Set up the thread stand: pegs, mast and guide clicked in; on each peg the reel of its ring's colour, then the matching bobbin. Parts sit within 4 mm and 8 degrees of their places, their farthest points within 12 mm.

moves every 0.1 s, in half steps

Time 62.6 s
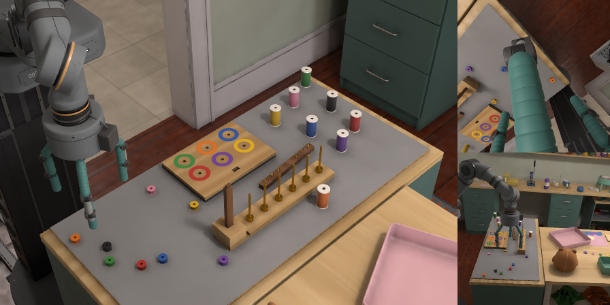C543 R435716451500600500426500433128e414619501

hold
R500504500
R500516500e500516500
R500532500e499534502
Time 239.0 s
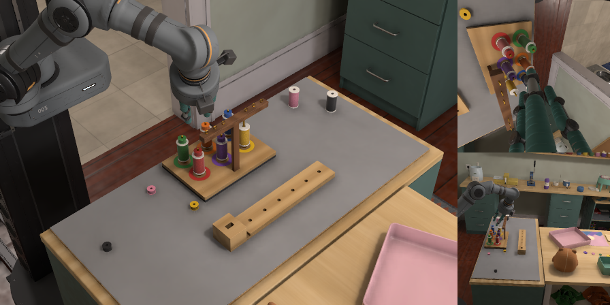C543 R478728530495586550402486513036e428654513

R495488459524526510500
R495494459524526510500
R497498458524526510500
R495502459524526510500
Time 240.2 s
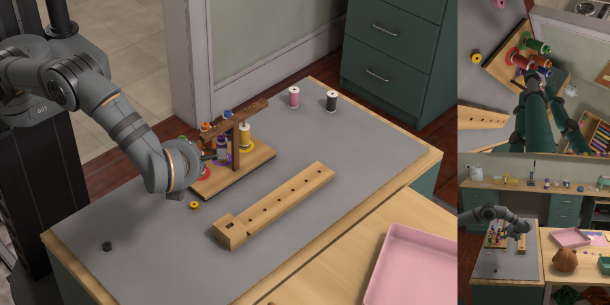C543 R476748511510561578418460542036e428678487

R501562498
R501538498
R500516500
hold
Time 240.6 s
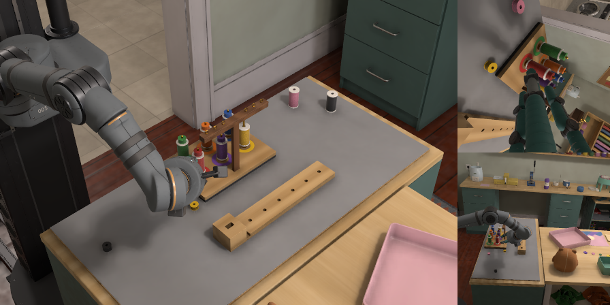C543 R477758511510562578418460542036e430683486

R500498500500500500500
hold
hold
R498510495
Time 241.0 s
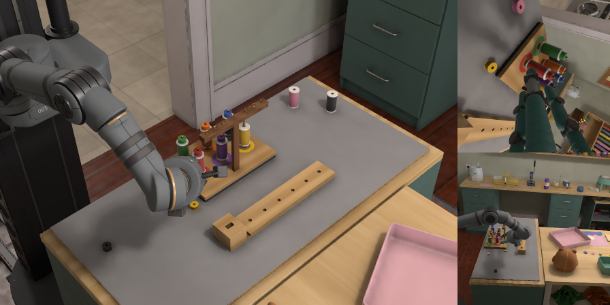C543 R477758510510562578418460542036e430683486

R499524488
R500542484
R500556484
R500564491
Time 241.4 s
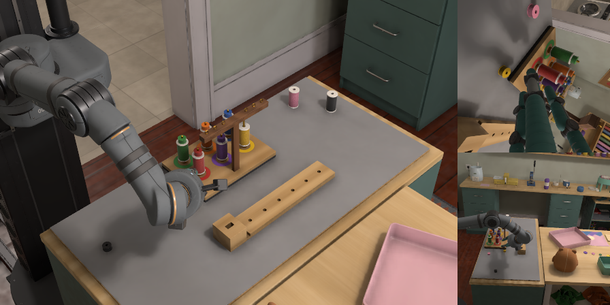C543 R476766508510561578418460542036e431690483

R499562497
R500546500
R500528500498502499486
R500514500
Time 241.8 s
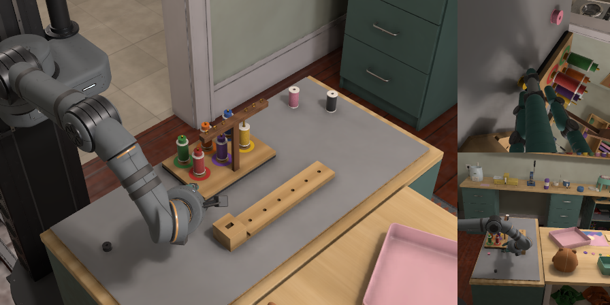C543 R476776507510561578418460542036e433698482

R498508499
hold
hold
hold
R501502498500500500496
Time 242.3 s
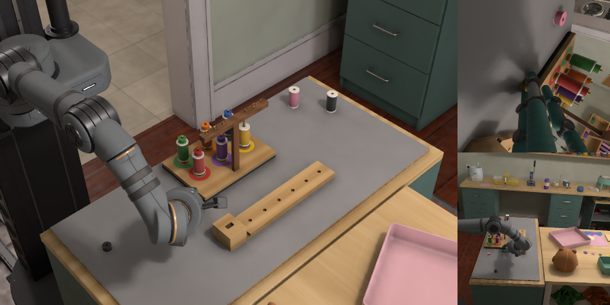C543 R476777507511562578418461542025e433698482

hold
hold
R501488498e492496502
R501470498
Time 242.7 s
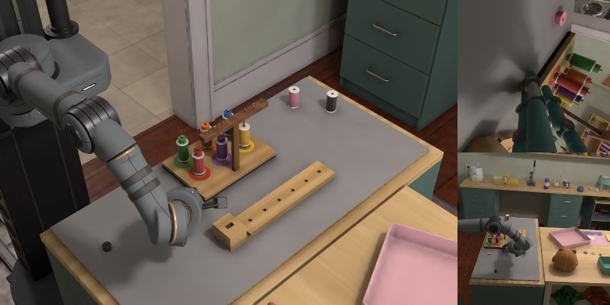C543 R476777507511562578418461542025e432698482

R499444502
R499426502
R499414502
R500410500
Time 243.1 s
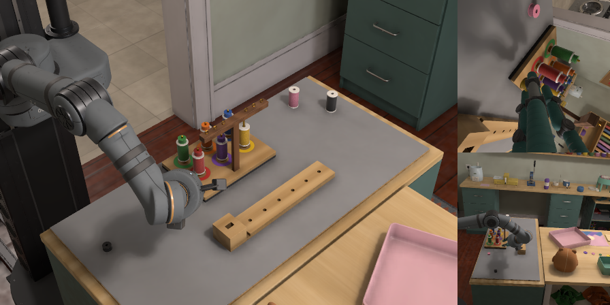C543 R476761507511562577419461543025e430687484

R502410501
R501412503
R502412508502502501500
R509412514502506501500
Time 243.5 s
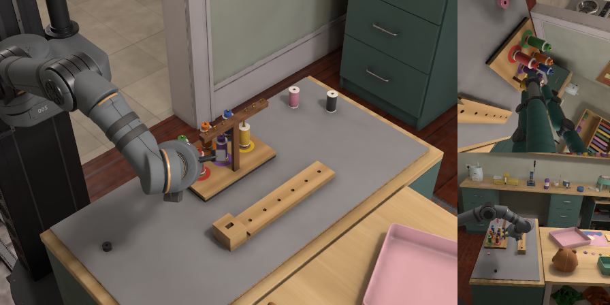C543 R477742508512562578419461544025e427674487

R519418533500516500500e470446531
R532428551500528500500e455436546
R535446562503536499500e455432551
R537470563503538499500e456438553
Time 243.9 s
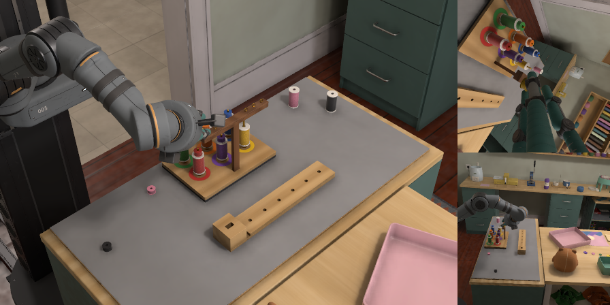C543 R482726518526562574428461558025e419660496

R540492562500538500500e462450555
R541502563500538500500e465458556
R541508563500540500500
R538510561498540499500
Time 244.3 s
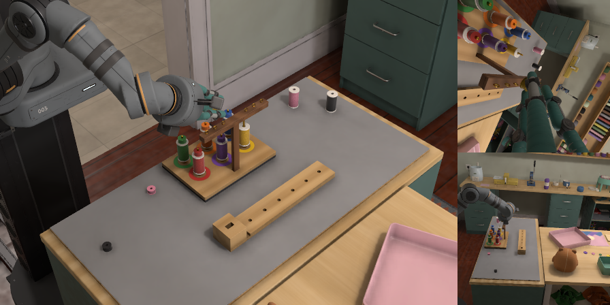C543 R491725532546561564448460575025e412651508

R538512561498540499500
R538514561500540500500
R538520561499538502500
R537526558497538501500
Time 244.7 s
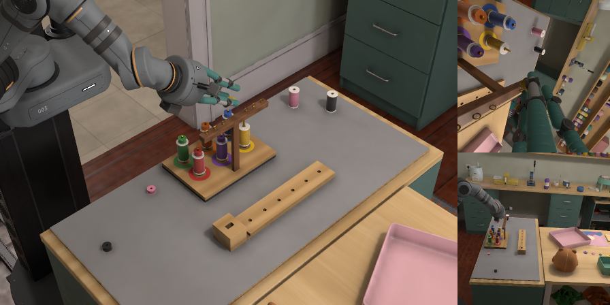C543 R500728545562561549472460587025e409646521

R534532555498536499500
R528536549498534499500
R520532535499524502500
R511524522499514502500
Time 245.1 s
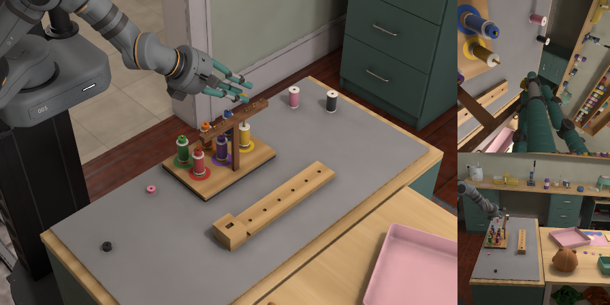C543 R506734556572562532493460592025e409650532

R506514510
R501506503500502500500
hold
hold
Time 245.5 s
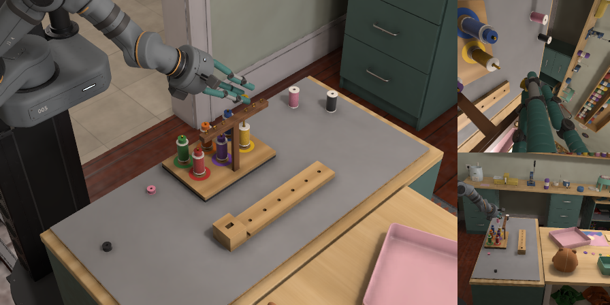C543 R507736557573562530495460592025e409651534

R500510500
R501520498
R500536500
R498550499
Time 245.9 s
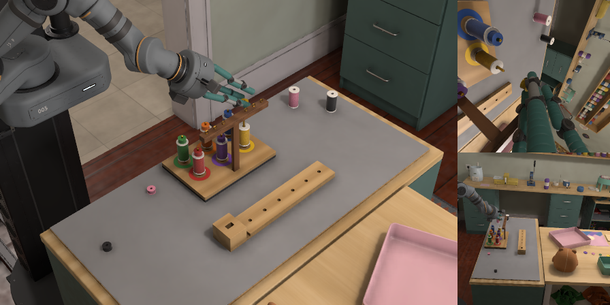C543 R507739557573562530495460592025e410654535

R498552499e505546507
R498544499e503540506
R498532499e505526503
R500522500e506514501
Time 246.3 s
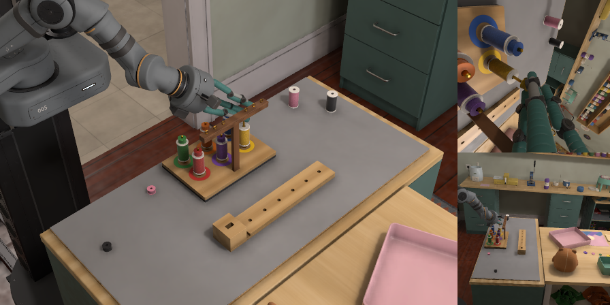C543 R506750557573562530495461592025e412662536

R500516500
R500510500
R500506500
hold
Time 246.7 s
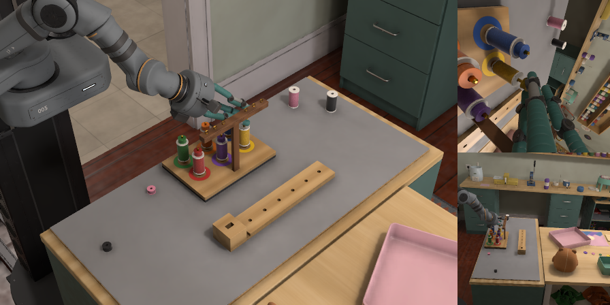C543 R506753557573562530495460592025e413664536

R500500500
hold
hold
R500506500
R500512500
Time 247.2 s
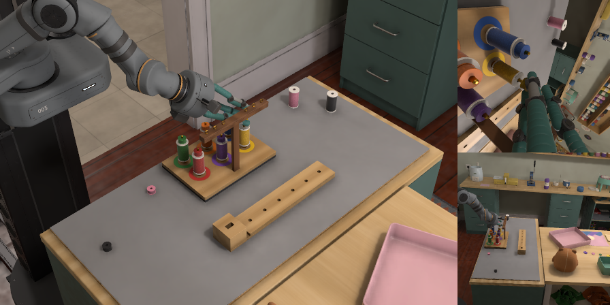C543 R506753557573562530495461592025e413664536

R500514500
R500512500
R498508499
hold
